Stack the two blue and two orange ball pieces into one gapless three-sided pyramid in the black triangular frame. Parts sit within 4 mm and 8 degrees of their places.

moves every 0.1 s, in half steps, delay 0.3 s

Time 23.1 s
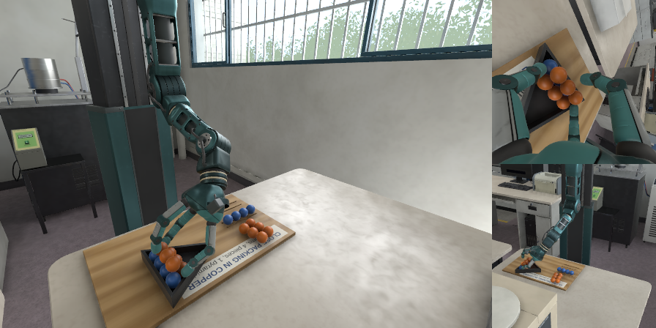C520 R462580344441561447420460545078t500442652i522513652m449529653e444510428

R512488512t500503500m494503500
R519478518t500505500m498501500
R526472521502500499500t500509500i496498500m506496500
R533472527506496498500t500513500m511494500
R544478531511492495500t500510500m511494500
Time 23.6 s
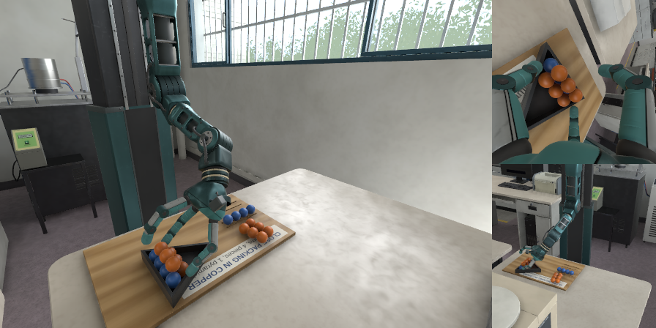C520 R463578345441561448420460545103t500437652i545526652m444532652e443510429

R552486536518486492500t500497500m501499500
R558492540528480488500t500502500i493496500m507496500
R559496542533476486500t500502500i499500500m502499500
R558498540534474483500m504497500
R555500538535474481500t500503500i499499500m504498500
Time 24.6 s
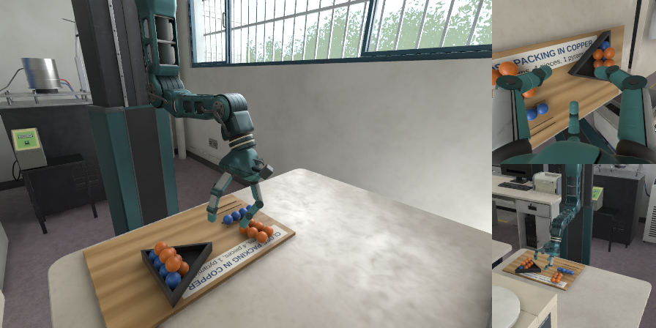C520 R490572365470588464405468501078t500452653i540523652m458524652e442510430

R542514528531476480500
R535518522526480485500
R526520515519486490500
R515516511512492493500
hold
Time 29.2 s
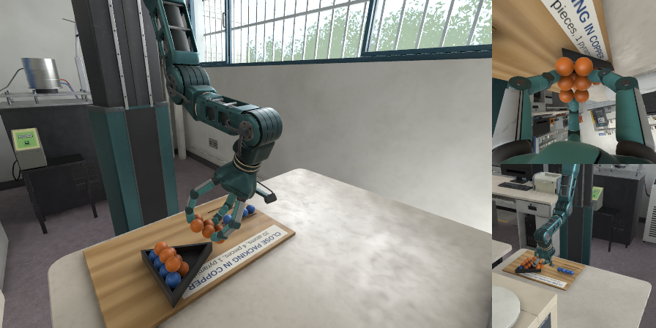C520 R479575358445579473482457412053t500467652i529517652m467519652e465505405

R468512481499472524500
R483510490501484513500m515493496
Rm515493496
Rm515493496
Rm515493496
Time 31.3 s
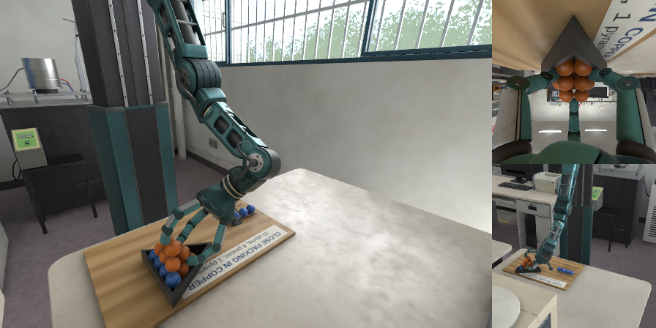C520 R467582349438557446535459416059t500464653i531518652m464521652e472501401

R502498506m503499500
R508492509t500494500i504502500
R516484517t500495501i502501500
R525476522500502500500t500502500i498499500m502499500
R532478534501506493500t500504500i496498500m504498500
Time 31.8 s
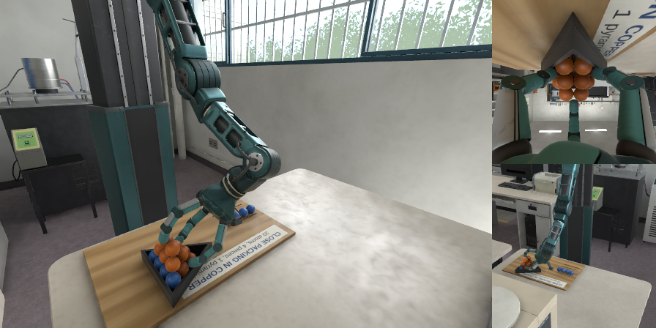C520 R468581349438557446535459416068t500459652i537521652m462522652e472502402

R537486547503510481500t500505500i496498500m504498500
R541496561506516467500t500505500i496497500m504498500
R544504568507524456500t500502500
R542506573514526446500t500506499i492495498m507496498
R542504573520526444500t500502500i498499500m502499500
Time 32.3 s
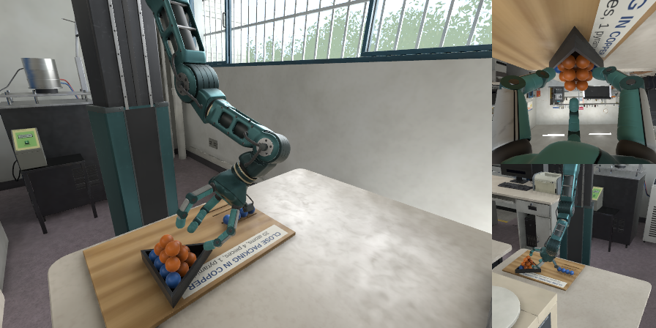C520 R475577357440562450529458414065t500459652i536521653m466520652e469505408

R539500572524526444500t500506499i493496498m507496498
R539498571529524446500t500499501i503501501m497502501
R536498570532522452500
R533498567530520459500
R527502554524514470500
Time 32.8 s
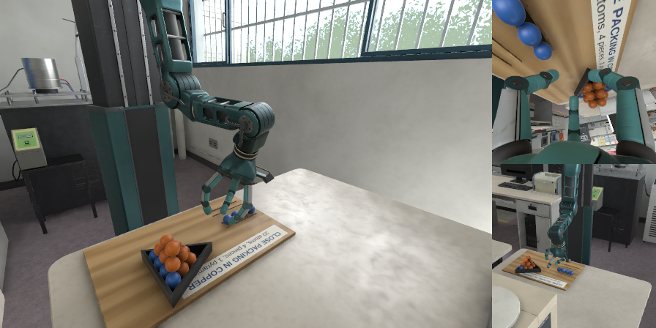C520 R488578378468591473488468406052t500464652i530517652m471517652e455509419

R519506540517510480500
R510506519509506490500
R502504506503502497500
hold
hold
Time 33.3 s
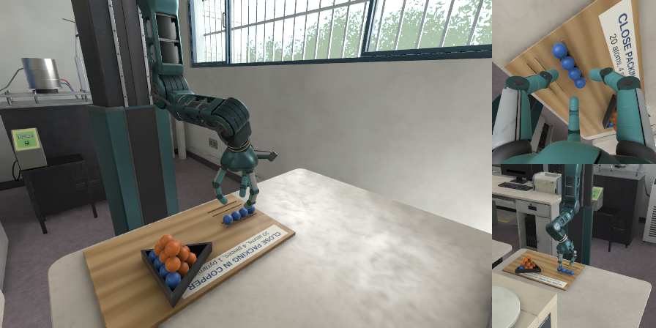C520 R497578395498600499467498406057t500463653i532519653m468519652e447510426

hold
hold
R500516500
R500534500500498500500
R500540500
R500538500
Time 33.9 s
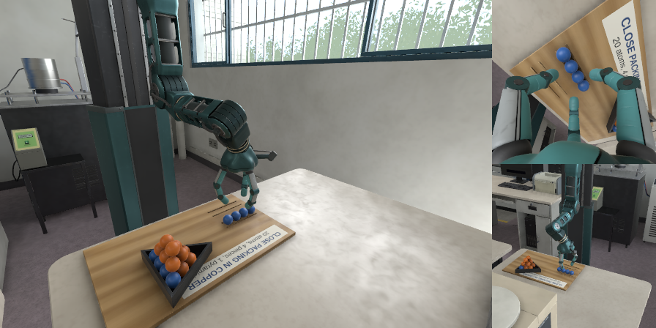C520 R497579395500600500466500406057t500463653i532519653m468519652e446510426

R500530500
R500520500t500504500i497499500m502499500
R500512500t500506500i496497500m504498500
R500506500t500506500
Rt500506500i496497500m504498500
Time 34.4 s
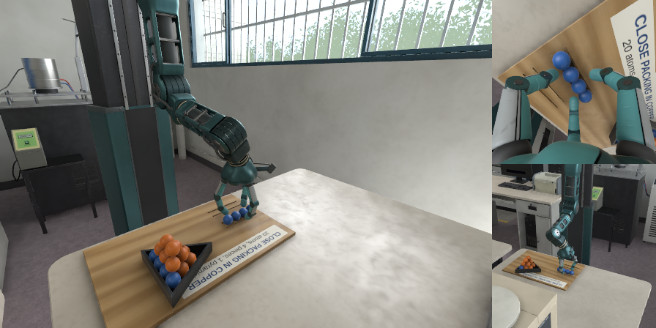C520 R497588395500600500467500406057t500463653i532519653m468519652e448510424

Rt500506500i496497500m504498500
Rt500506500i496497500m504498500
Rt500500499i496497500m504498500
Ri496497500m499500500
Ri496497500
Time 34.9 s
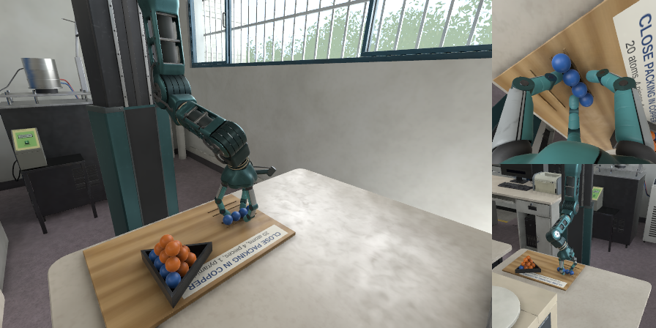C520 R497590395500600500467500406044t500471653i527515653m473516652e448510424

Ri495497500
R500500500i495497500
Rt500499500i495497500
Ri495497500
Ri499499499
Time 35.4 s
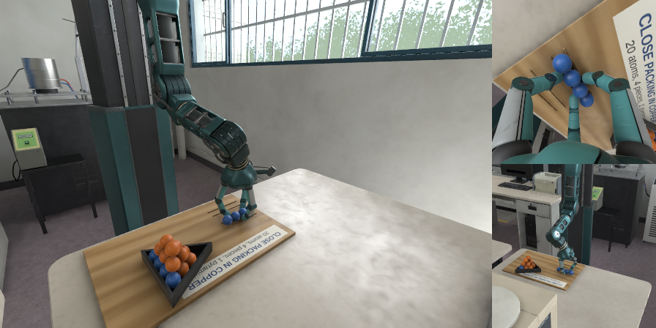C520 R497590395500600500467500406039t500471652i520512653m473516653e448510424

Rt500504499i495497497m506496498
Rt500508498i491495495m511494497
Rt500505499i495497498m506496498
Rt500506498i494496497m506497498
Rt500507498i493496497m507496498
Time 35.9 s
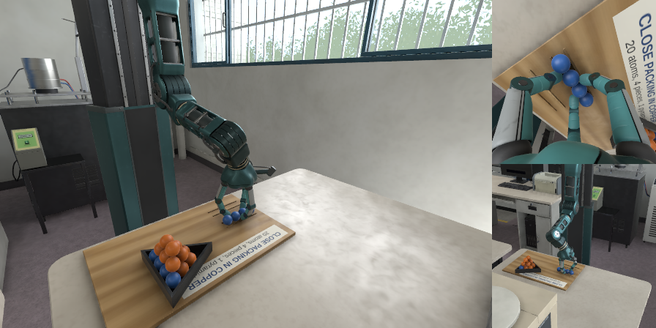C520 R497590395500600500467500406036t500470652i516509652m473516652e448510424

Ri492495496m508495497
hold
R499498498t500508498i491494496
R493482490498500501500t500508497i491494495
R487466479497500503500i491494495m508495497
R479464465491500510500i490493495
R474468454484500518500t500506498i491494496m506497498
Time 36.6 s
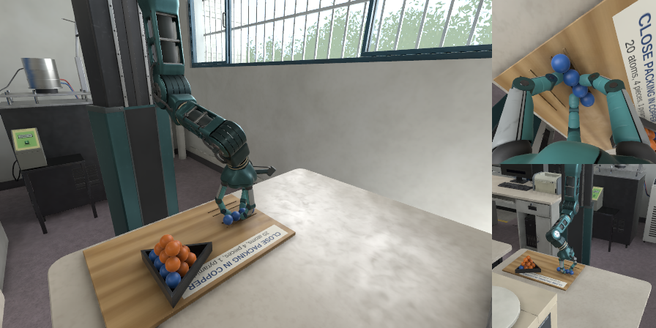C520 R497590395500600500467500406032t500473652i516509652m476514652e448510424

R471472447480500524500t500507497i490493494m507497497
R470476445477500527500t500508497i488492493m508496497
R468478446474500531500t500509496i487491492m509495496
R469478448473500533500i487491493m509496497
R468478446471500534500t500509497i487491493m509496497
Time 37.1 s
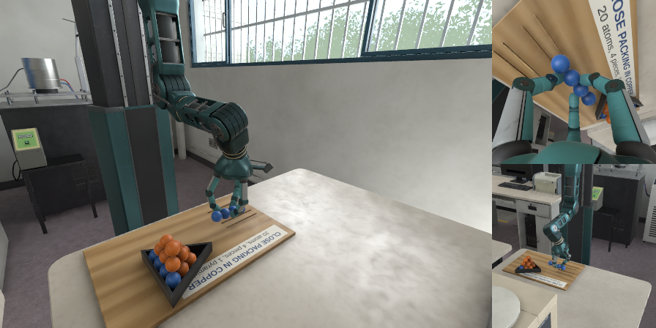C520 R489581383485598487468483407031t500473652i516509652m477513651e449510423

R468482446470500532500t500505498i492494496m505499498
R468484446470500532500t500506498i492493495m505498498
R468484446473500533500t500507498i489492494m507498498
R470488445474498531500t500509497i488491493m509497497
R469494448477498527500i487490493m509497497
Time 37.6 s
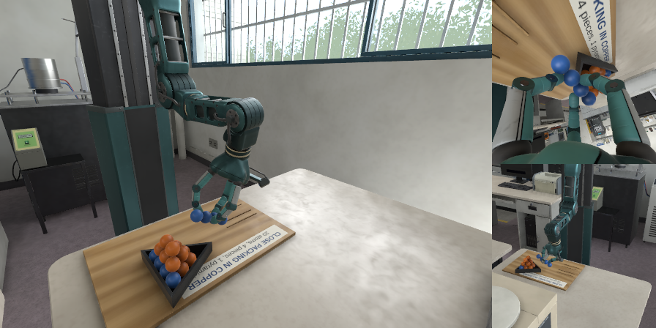C520 R479574366455580460480448417031t500473651i516509652m477513651e454509419

R475502456483500520500i487490493m509497497
R480510467487500514500i487490493m509497497
R489508483i488490493m509498497
Ri488490493m509498497
R500500500500500500500t501507497i490491494m506499498
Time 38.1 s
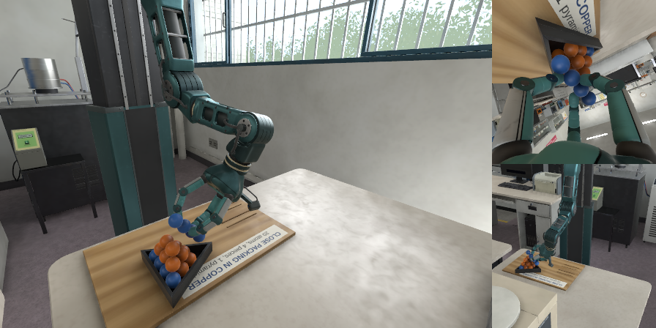C520 R471573353440560447494431428031t500473652i516509652m478513651e458508415

Rt501506498i492492495m504501499
Ri491492495m504501499
R503502501499500498500i490491494m504501499
R502512504493506494500i490491494m504501499
R498522505488512492500i490491494m504501499
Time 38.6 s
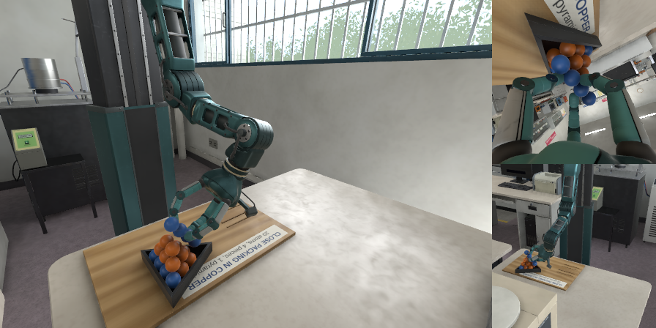C520 R470574352438558446496429430031t500473652i516509652m477513651e459508414

R498524505491508495500i490491494m504501499
R499522503i490491494m505501499
R500516500i490491494m505501499
R502512499t500504498i493493496m503501499
R500508500t500501500i497498499m501500500
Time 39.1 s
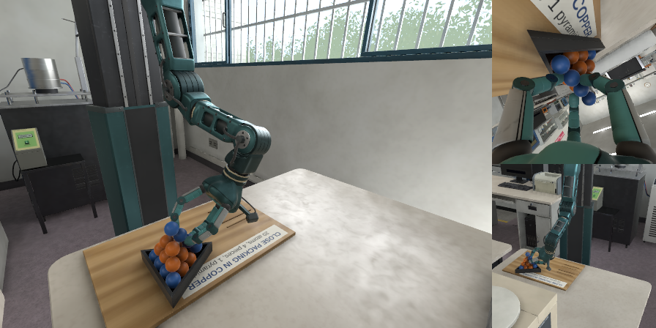C520 R470578353438557446489425434031t500473652i516509652m477513651e459508414

R500504500t500499500i501500500m499500500
Rt500499500i501501500m499501500
Rt500498500i502501500m498501500
Rt500497500i502501500m498501500
Ri502501500m498501500
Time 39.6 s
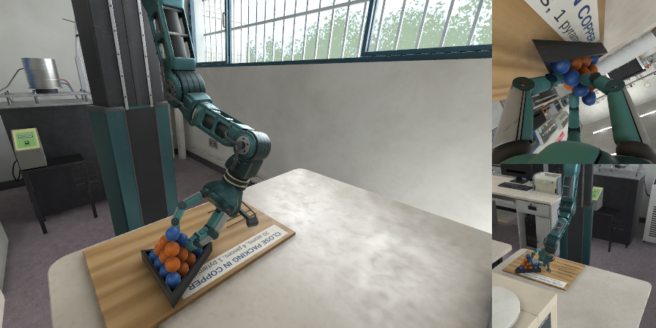C520 R470580353438557446489425434034t500472652i517510652m476514651e460508413

Ri502501500
R503496503t500498500i502501500m501500500
R509490507m502499500
R517482515
R522474521t500498500i506504500m498501500
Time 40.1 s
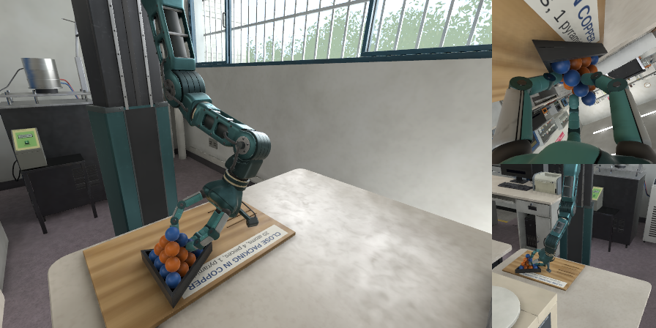C520 R470580353438557446489425434039t500469652i519511652m474515651e460508413

R525464524t500492501i513508501m492505501
R528458525t500486501i517510501m487508501
R528458525t500483501i518511500m484509501
R525460522t500482500i517510500m483510500
R520466517t500490500m488507500
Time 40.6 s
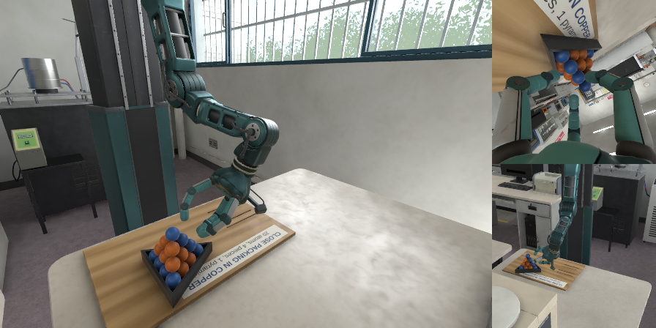C520 R476573358438557446489425434051t500464652i528516653m471517652e460508416

R516476513
R509488507
hold
hold
hold
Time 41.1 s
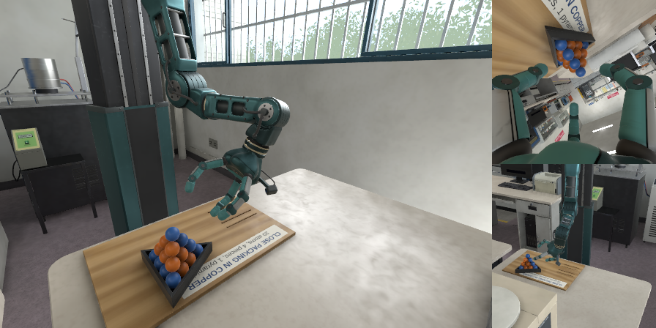C520 R482564363438557446489425434093t500445653i547527653m453527652e460508418

hold
hold
hold
hold
hold
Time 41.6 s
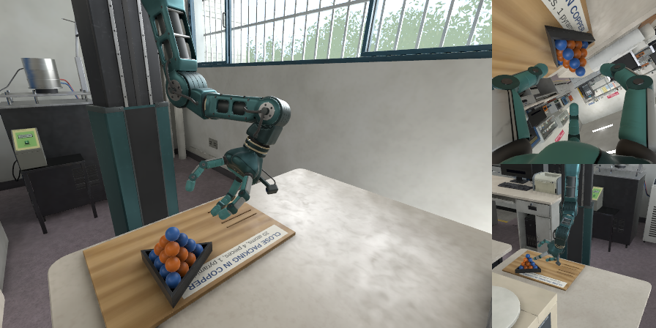C520 R482564363438557446489425434093t500445653i547527653m452528652e461508417

hold
hold
hold
hold
hold
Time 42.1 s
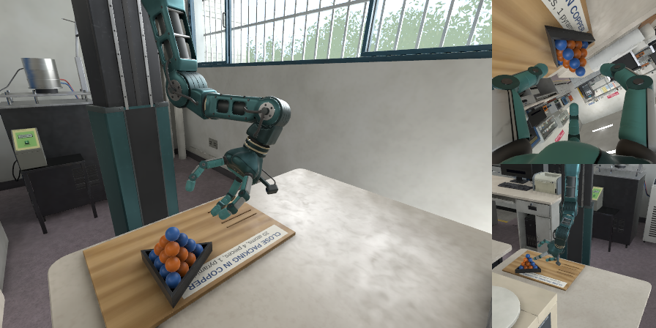C520 R482564363438557446489425434093t500445653i547527653m452528652e461508417

done
